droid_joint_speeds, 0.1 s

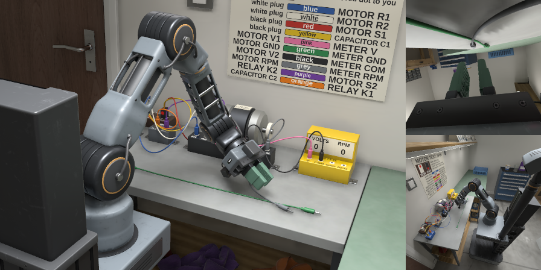R joints 12 35 115 -70 64 -33, 420 -236 857, -22 -82 -53, 96 -27 0, 18. Torso joints 434. Base. Camera -679 -585 1492, 82 39 -41, 44 -90 3

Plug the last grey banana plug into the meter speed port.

[0.16, 0.02, 0.01, -0.14, -0.09, 0.00, 0.80, 0.000, 0.000, 0.000, 0.00]
